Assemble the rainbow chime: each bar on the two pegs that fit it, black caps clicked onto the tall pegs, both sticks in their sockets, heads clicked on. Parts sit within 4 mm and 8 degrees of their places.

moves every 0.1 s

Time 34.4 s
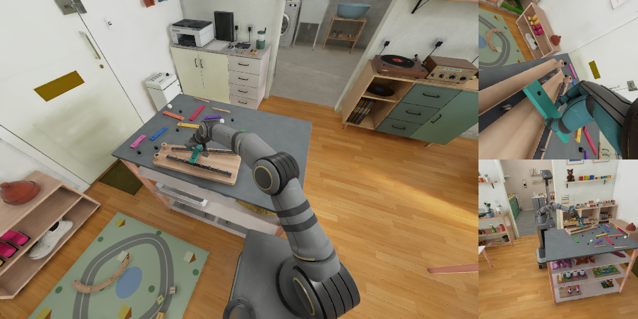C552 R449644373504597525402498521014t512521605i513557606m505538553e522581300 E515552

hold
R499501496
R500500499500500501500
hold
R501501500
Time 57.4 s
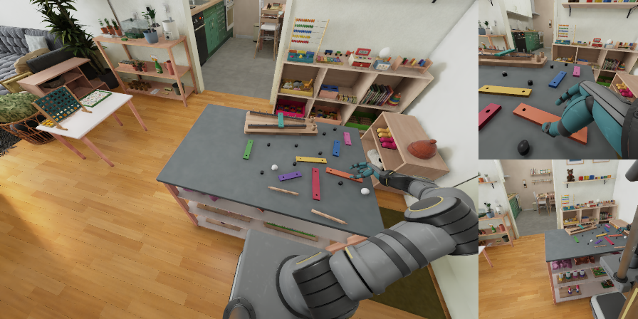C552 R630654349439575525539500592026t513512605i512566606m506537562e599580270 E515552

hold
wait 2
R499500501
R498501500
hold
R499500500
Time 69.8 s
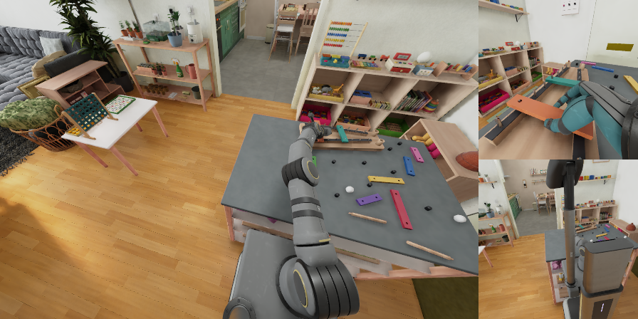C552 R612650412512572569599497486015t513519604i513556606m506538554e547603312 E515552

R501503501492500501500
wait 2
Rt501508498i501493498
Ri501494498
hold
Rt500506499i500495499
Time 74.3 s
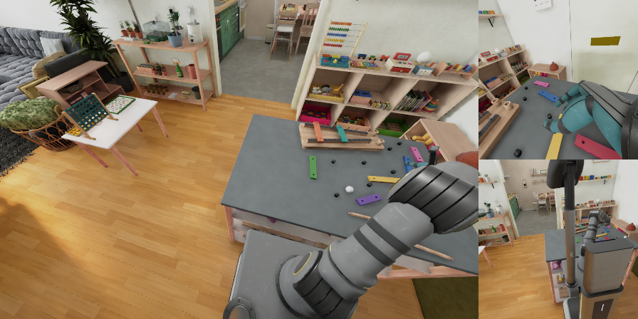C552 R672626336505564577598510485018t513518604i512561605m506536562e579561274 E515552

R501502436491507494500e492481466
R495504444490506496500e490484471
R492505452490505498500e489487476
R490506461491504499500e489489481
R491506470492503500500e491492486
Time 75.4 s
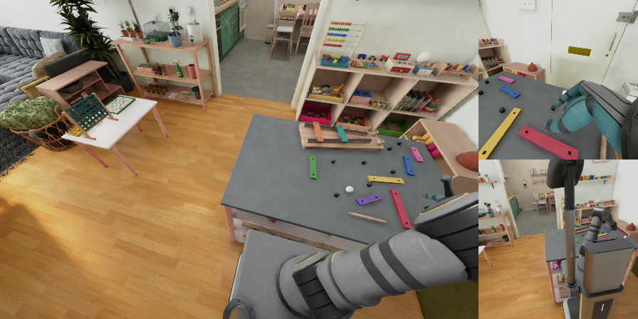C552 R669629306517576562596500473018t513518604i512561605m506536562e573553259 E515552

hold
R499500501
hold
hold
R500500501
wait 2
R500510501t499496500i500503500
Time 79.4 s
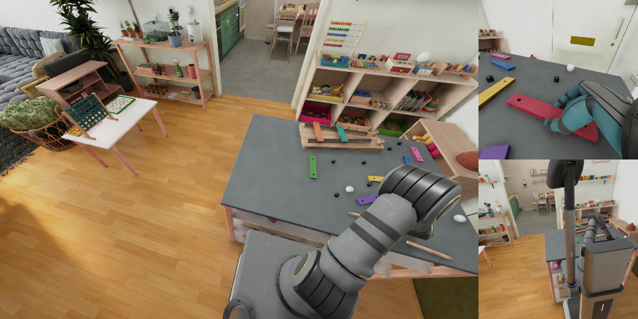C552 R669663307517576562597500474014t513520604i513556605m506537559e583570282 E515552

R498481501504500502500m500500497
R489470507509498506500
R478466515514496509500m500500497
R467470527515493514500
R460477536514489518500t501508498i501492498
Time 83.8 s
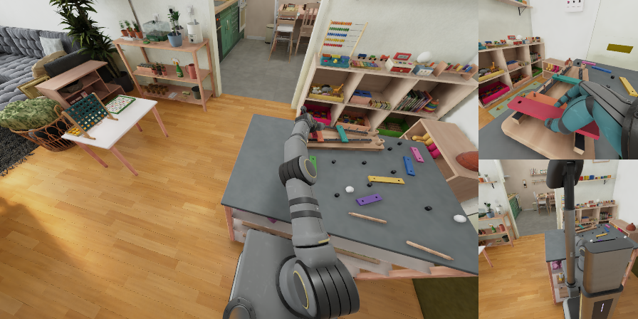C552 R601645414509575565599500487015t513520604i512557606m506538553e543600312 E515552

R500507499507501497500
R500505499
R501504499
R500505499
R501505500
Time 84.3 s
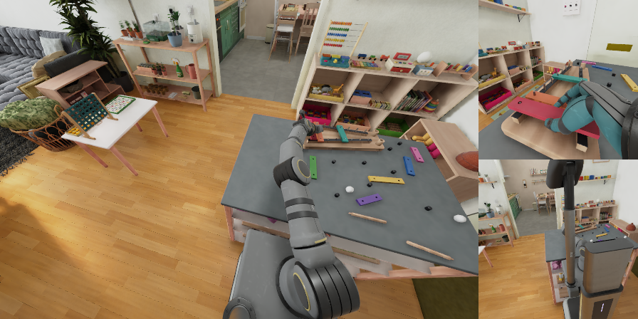C552 R601648414511572569599498486014t513520604i512557606m506538553e539601312 E515552

R500505500
R501505500
R500505499
hold
hold
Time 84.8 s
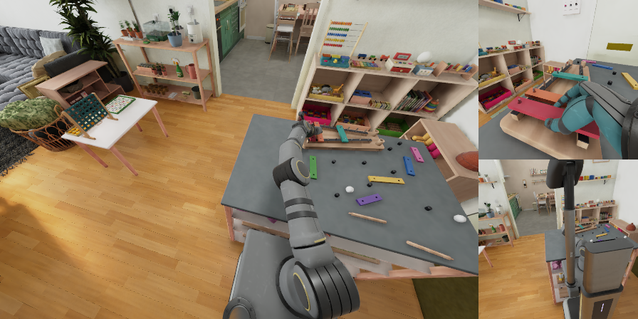C552 R601650414511572569599498486015t513520604i512557606m506538553e539603312 E515552

R501500500
hold
hold
R501502500t501505499i501495499
R500503499t500502500i500498500
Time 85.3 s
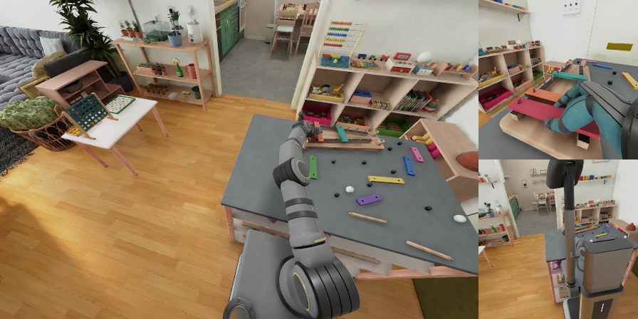C552 R601650414511572569599498486015t513520604i513557606m506538553e540603312 E515552

R500503499t500499500i500501500
R500500499t500499500i500501500
R501490499499499501500t500498500i500502500
R503479497497498501500t500498500i500502500
R511472483490496503500i500502500
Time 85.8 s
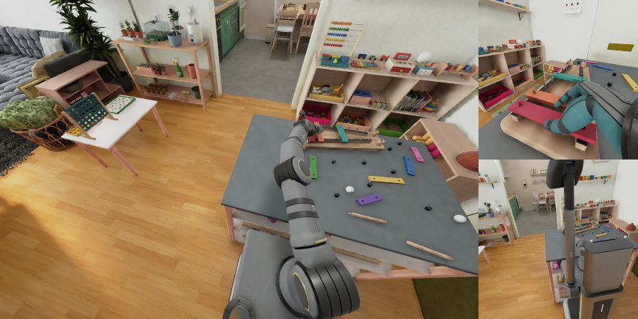C552 R601647413509573567599498488019t512518605i512560606m506538553e540601312 E515552

R518473466482492504500t501500500m500499504
R524482453476487506500t500501500m500499506
R525492447473482507500m499499506
R525500448473477507500m499500505
R524502450474473507500m500500502
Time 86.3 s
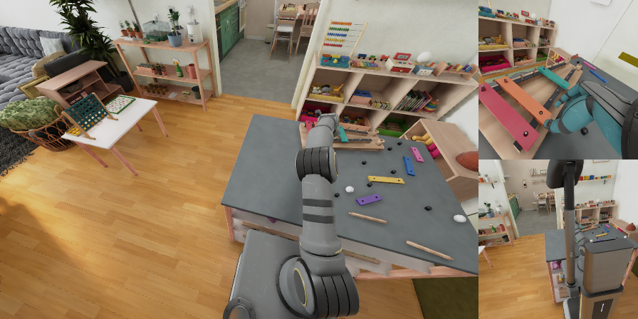C552 R610643392490592538599506510018t513518605i512561606m505536561e548580305 E515552

R523503452478470506500m500500502
R523502454481468505500
R522503455484467504500
R521503456487465503500i500499499
R521504456489464503500
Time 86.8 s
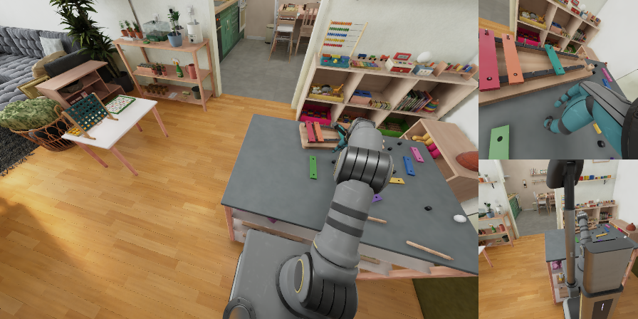C552 R618644371474596504583520551017t513518605i513560605m505536562e564570295 E515552

R520503457492464502500
R520503457495463501500
R519504456498463501500
R520504454500463499500
R520504453502463498500e524495471
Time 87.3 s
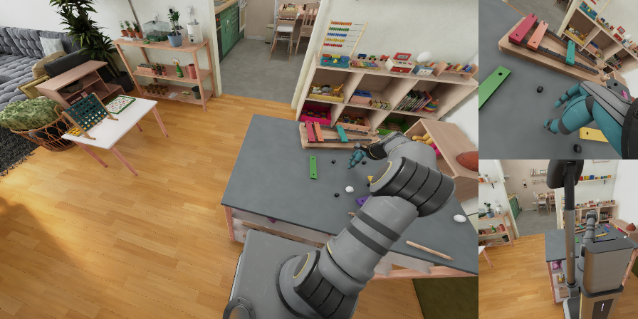C552 R627646352477596485545524586017t513518605i513560605m505536562e577566283 E515552

R520503452505463497500e522495469
R520504450508464496500
R522505446510465494500
R522506443512467492500
R521509446512471492500
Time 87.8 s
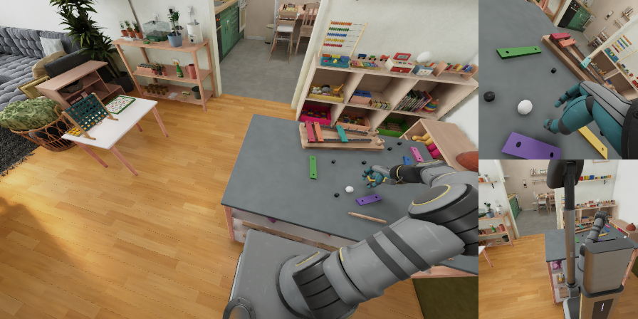C552 R636648329492599490498510599017t513518605i513560605m505536562e587564268 E515552

R518513453512476493500
R513516467509483495500
R508517481506489497500
R503512492503494498500
R501506498
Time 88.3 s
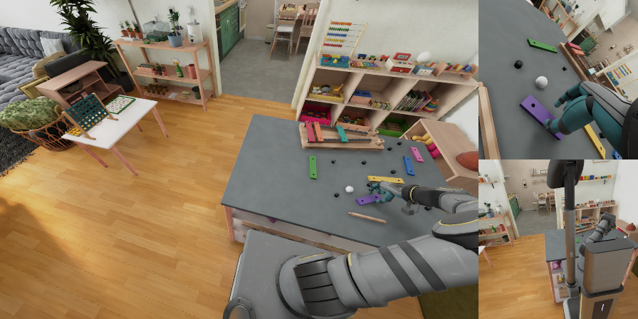C552 R640654318500600500477500597017t513518605i513560605m505536562e593567258 E515552

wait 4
R500500501
R499500501
hold
R499500501
hold
hold
R501506503t500494500i500506500
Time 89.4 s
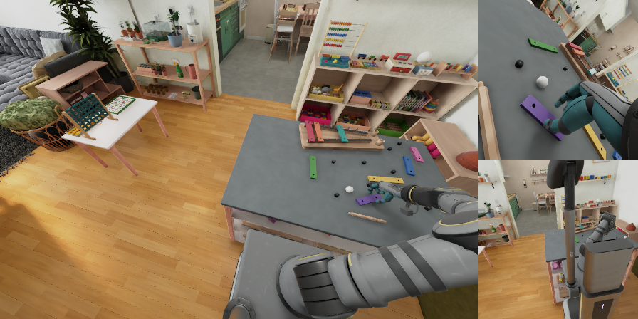C552 R640655319500600500477500597017t513518605i513560605m505536562e593567258 E515552

R502512505
R503517505
R502516503500499500500
R500515501
R500512501
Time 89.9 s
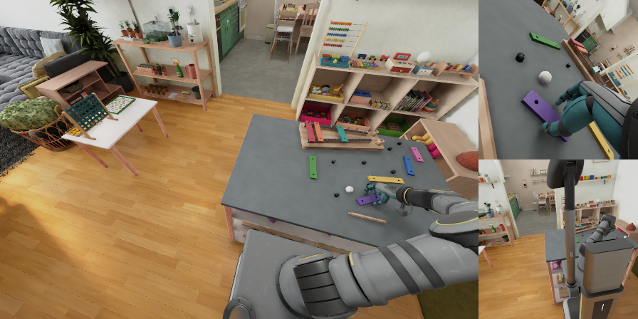C552 R641660320500600500476500597026t512513605i513566605m505536562e596571260 E515552

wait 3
R500500500
hold
Rt500504500i500497500
Rt500506500i500495500
hold
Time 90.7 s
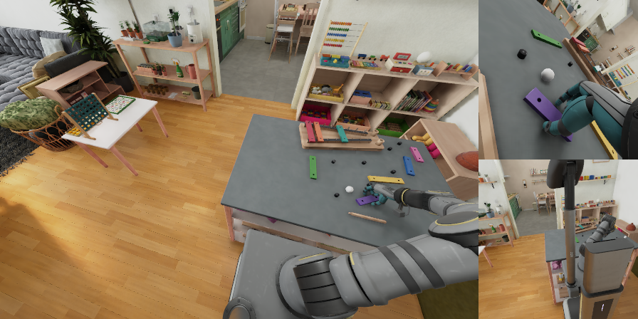C552 R641662320500600500476500597022t513515605i513563605m505536562e596572260 E515552

Rt500505500i500496500
Rt500504500i500496500
Rt500504500i500496500
Rt500504500i500496500
Rt500501500i500499500
Rt501506499i501494499m500500499
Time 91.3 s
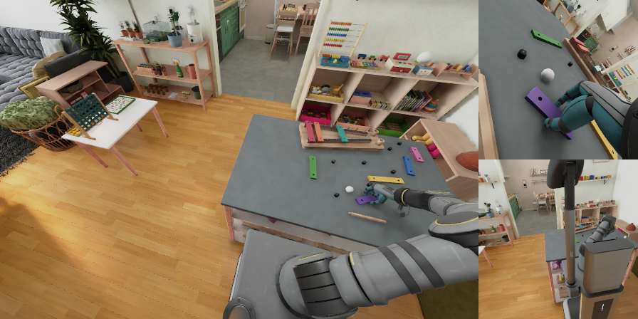C552 R641662320500600500476500597015t513520605i513559605m505536562e596572260 E515552

Rt501512497i502489497m500500497
R500499500t501515496i502486496
R500492500m500500497
R500482500t501515496i501486496m500500497
R500470500
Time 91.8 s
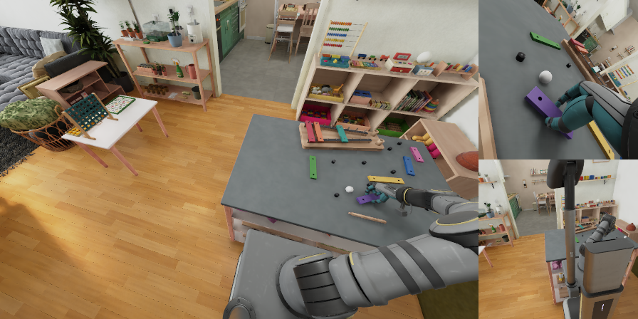C552 R641659320500600500476500597012t513522604i513557605m505536557e595571260 E515552

R500460501m500500497
R500451501
R500448501
R500451500m500501498
R499460500
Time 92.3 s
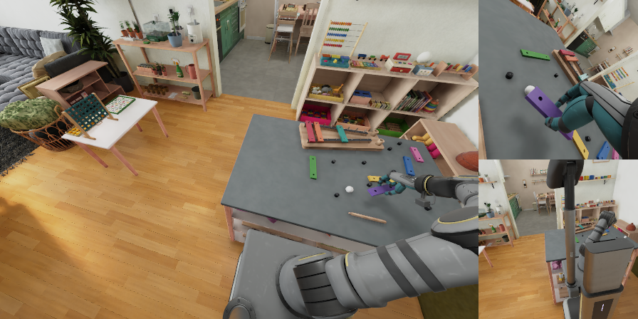C552 R641639320500600500476500597013t513522605i512557605m505537554e589563259 E515552

R500475500
R500488500
hold
hold
hold
hold
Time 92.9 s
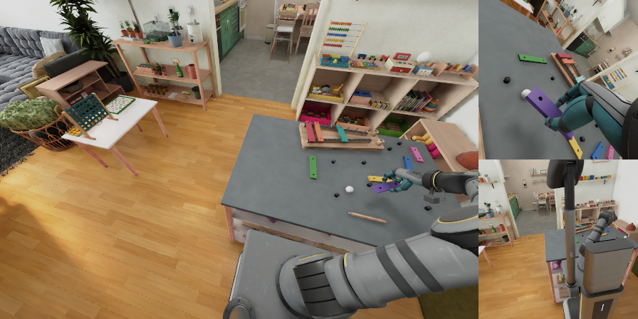C552 R641634320500600500476500597013t513522605i512557605m505537553e587561258 E515552

B500506500
B499516500
B498528500
B497539500
R498499501 B496550500
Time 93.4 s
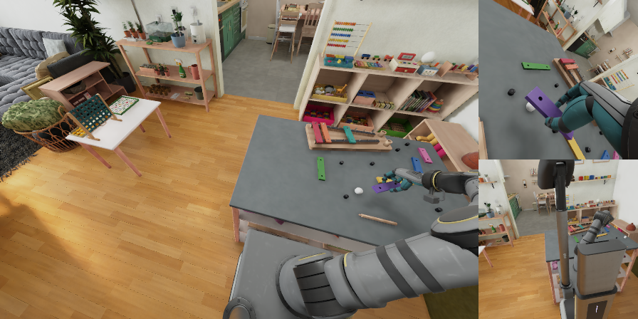C552 R641635320500600500476500597013t513522605i512557605m505537553e589562258 E515552

B496558500
B496564499
B496567499
B495570500
B495570500
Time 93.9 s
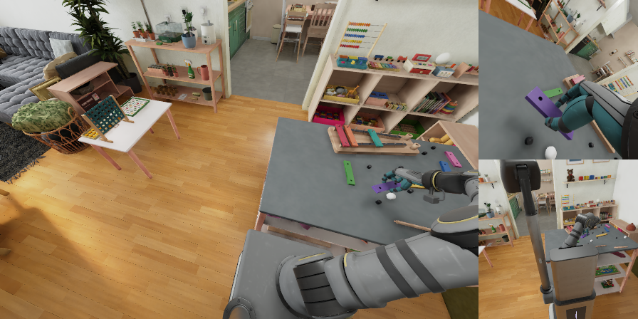C552 R641634320500600500476500597013t513522605i512557605m505537553e590561258 E515552

B495567500
B496562499
B496556499
B496548500
B497538500
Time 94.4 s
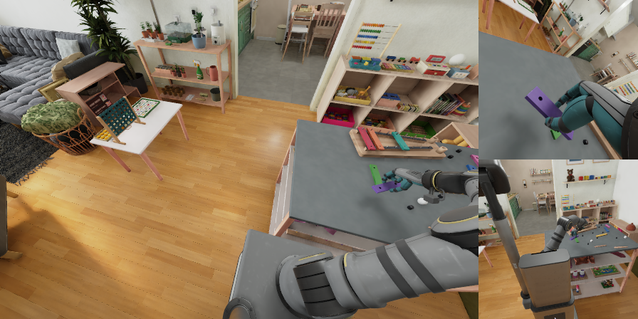C552 R641634320500600500476500597013t513522605i512557605m505537553e589561258 E515552

B498526500
B499514500
B500505499
B500503494
B500506486
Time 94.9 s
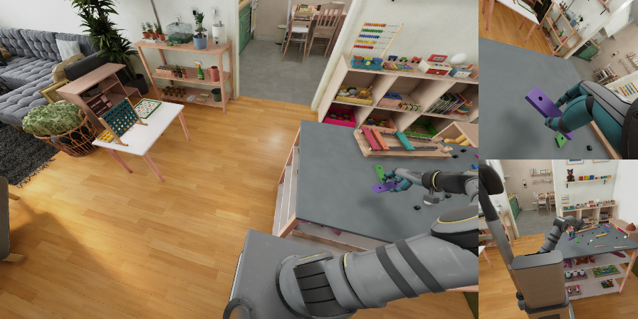C552 R641635320500600500476500597013t513522605i512557605m505537553e586562258 E515552

B500511479
B500515472
B500519465
B500522458
B500525452
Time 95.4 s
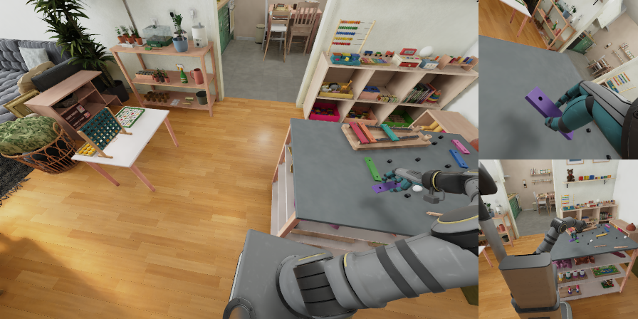C552 R641634320500600500476500597013t513522605i512557605m505537553e587561259 E515552

B500528446
B501531440
B501534434
B502536429
B502539425
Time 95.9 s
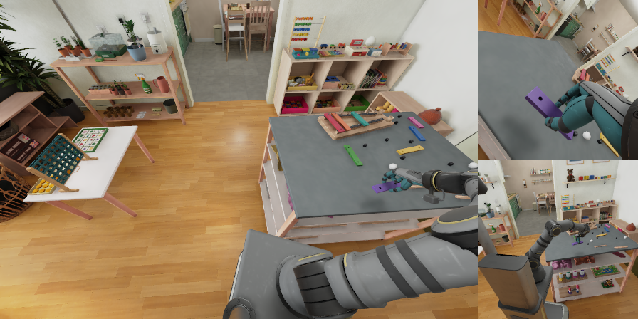C552 R641634320500600500476500597013t513522605i512557605m505537553e588561259 E515552

B502541422
B501542419
B502543416
B502545413
B502546412
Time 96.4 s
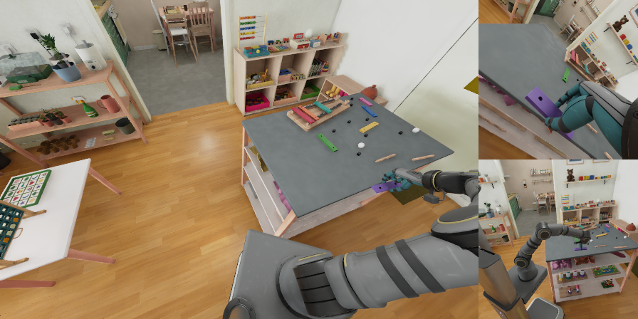C552 R641634320500600500476500597013t513522604i512557605m505537553e588561259 E515552

B502546411
B503546411
B503546411
B502546412
B502545413
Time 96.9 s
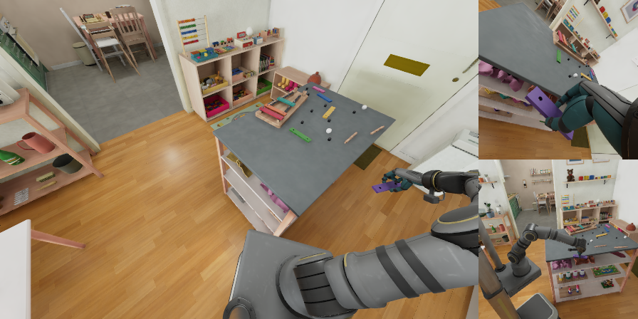C552 R641634320500600500476500597013t513522604i512557605m505537553e588561259 E515552

B502543416
B502542419
B502540422
Rt500515495m500501499 B501538426
B501536431
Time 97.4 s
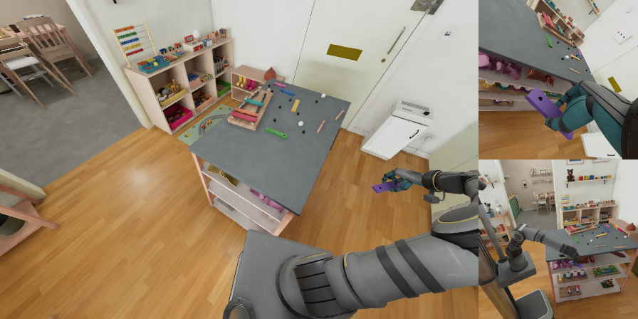C552 R641634320500600500476500597013t512522604i512557605m505538553e588561259 E515552

B501534435
B501531440
B501527446
B500524453
B500521460
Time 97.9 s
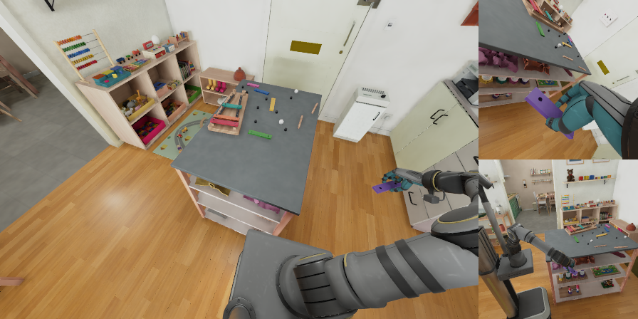C552 R641634320500600500476500597013t511522604i512557605m505538553e588561259 E515552

B500518466
B500514473
B500510480
B500506488
B500503494
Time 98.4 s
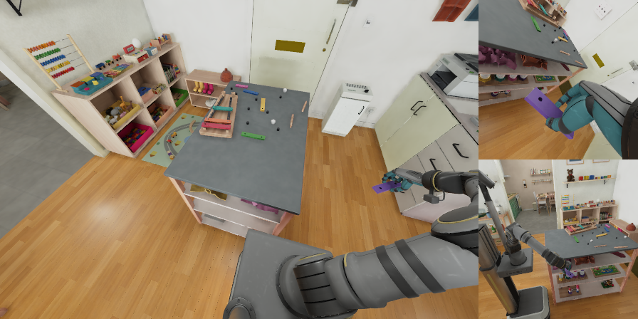C552 R641634320500600500476500597013t511522604i512557605m505538553e587561258 E515552

B499504499
B499509500
B499517500
B498525500
Rt502514496 B497532500
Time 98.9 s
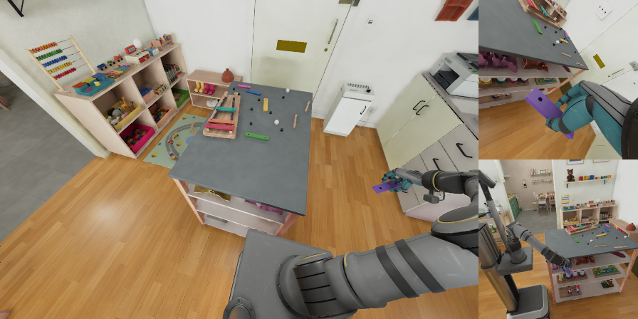C552 R641635320500600500476500597013t511522604i512557605m505538553e588562258 E515552

B496538500
B496544499
B496550499
B495556499
B495561500
